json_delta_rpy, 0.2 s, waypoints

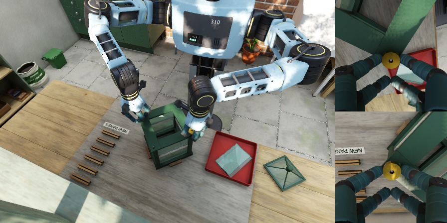R 512 -159 221, 0 0 -100, 7 100 0, 23, tips 18 -19 130, 19 21 131, -19 7 127, -19 -8 127. L 508 78 222, 0 0 -100, -95 32 0, 23, tips 19 19 131, 19 -20 131, -19 -8 127, -19 7 127. Camera 846 125 810, -54 -25 -80, -35 93 -5

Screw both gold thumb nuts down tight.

{"right": {"position": {"x": -3.2, "y": 11.5, "z": 0.4}, "rotation": {"roll": 0.0, "pitch": 0.0, "yaw": 38.0}, "grip": 0.31, "thumb": {"thumb_x": 0.0, "thumb_y": -8.0, "thumb_z": 0.0}, "index": {"index_x": 0.0, "index_y": 6.0, "index_z": -1.0}, "middle": {"middle_x": 0.0, "middle_y": 13.0, "middle_z": 2.0}, "ring": {"ring_x": 0.0, "ring_y": -11.0, "ring_z": 2.0}}, "left": {"position": {"x": -11.8, "y": 0.5, "z": 0.5}, "rotation": {"roll": 0.0, "pitch": 0.0, "yaw": 38.0}, "grip": 0.31, "thumb": {"thumb_x": 0.0, "thumb_y": 8.0, "thumb_z": -1.0}, "index": {"index_x": 0.0, "index_y": -8.0, "index_z": -1.0}, "middle": {"middle_x": 0.0, "middle_y": -12.0, "middle_z": 2.0}, "ring": {"ring_x": 0.0, "ring_y": 14.0, "ring_z": 2.0}}}
